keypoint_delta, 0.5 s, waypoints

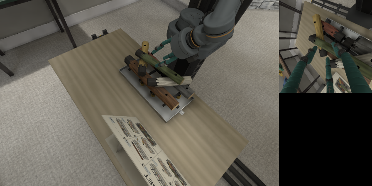R 114 485 483, -43 82 37, 87 28 40, 62. Base. Camera 714, 3 86 51, 100 -4 0

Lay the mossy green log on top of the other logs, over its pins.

R546436460501499500501499500
